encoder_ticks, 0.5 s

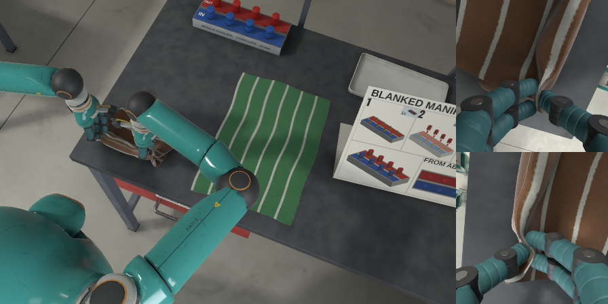R joints 85 42 -71 99 85 -83 60, 442 -43 61, 0 10 -100, 97 26 3, 0, tips 0 -10 144, 12 2 146, -12 4 145. L joints 80 50 -67 107 -98 84 -92, 438 102 61, 4 -8 -100, -96 -27 -2, 0, tips 0 14 145, 12 -3 147, -12 -2 145. Torso joints 480. Base. Camera 36 -407 1119, 41 13 -90, 38 -92 4
3015,2521,1237,3179,3019,1105,2727,0,0,-10,144,12,2,146,-12,4,145,2953,2622,1281,3268,936,3005,1002,0,0,14,145,12,-3,147,-12,-2,145,480,0,0,2048

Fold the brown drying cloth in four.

2976,2523,1212,3256,2966,1125,2795,0,0,15,129,12,-20,133,-12,-15,134,2908,2631,1257,3347,883,2981,1064,0,0,-14,130,12,21,133,-12,18,134,480,0,0,2048
